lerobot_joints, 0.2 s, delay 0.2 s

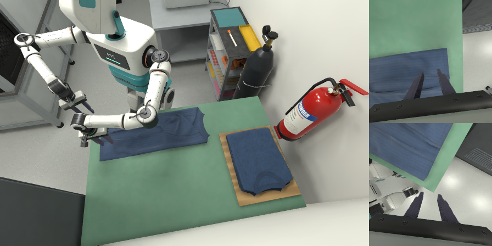R joints 99 39 -108 113 -84 73 13, 395 -133 886, -5 7 -100, 84 -53 -8, 46. L joints 84 24 -88 86 -95 92 102, 489 103 887, -4 4 -100, 64 -77 -5, 44. Torso joints 359. Base. Camera 595 689 1823, -40 -24 -88, -48 87 -2
{"right_j1.pos": 99.3, "right_j2.pos": 39.1, "right_j3.pos": -108.5, "right_j4.pos": 112.8, "right_j5.pos": -83.9, "right_j6.pos": 72.9, "right_j7.pos": 13.3, "right_grip.pos": 36, "left_j1.pos": 83.7, "left_j2.pos": 23.8, "left_j3.pos": -87.8, "left_j4.pos": 85.7, "left_j5.pos": -94.7, "left_j6.pos": 92.2, "left_j7.pos": 101.7, "left_grip.pos": 34, "t1.pos": 358.7, "forward.pos": 0.0, "left.pos": 0.0, "turn_left.pos": 0.0}

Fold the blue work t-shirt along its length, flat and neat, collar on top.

{"right_j1.pos": 97.5, "right_j2.pos": 32.1, "right_j3.pos": -107.9, "right_j4.pos": 109.6, "right_j5.pos": -84.3, "right_j6.pos": 71.7, "right_j7.pos": 25.9, "right_grip.pos": 36, "left_j1.pos": 83.6, "left_j2.pos": 18.2, "left_j3.pos": -88.4, "left_j4.pos": 73.3, "left_j5.pos": -95.5, "left_j6.pos": 91.6, "left_j7.pos": 94.4, "left_grip.pos": 34, "t1.pos": 358.6, "forward.pos": -0.1, "left.pos": 0.0, "turn_left.pos": 0.0}
